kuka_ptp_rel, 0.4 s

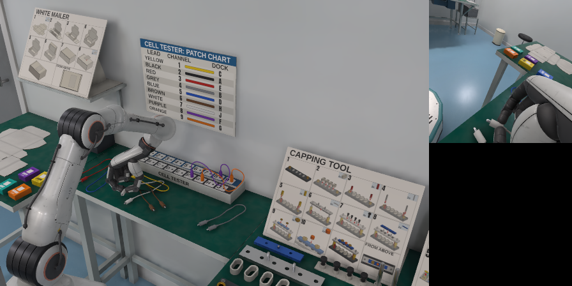R joints 10 34 86 1 102 -143, 566 25 21, -23 -2 -97, -9 100 0, 0, tips 24 52 154, 27 79 156, 9 63 90, -14 60 81, -31 59 73. Torso joints 380. Base. Camera -620 -691 983, 83 26 -49, 29 -96 -1

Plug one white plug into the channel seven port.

PTP_REL {A1 -0.05, A2 -0.50, A3 -0.58, A4 -0.59, A5 1.21, A6 0.06}
SET_middle({middle_x 0.0, middle_y 0.7, middle_z -1.4})
SET_ring({ring_x -0.1, ring_y 0.8, ring_z -1.3})
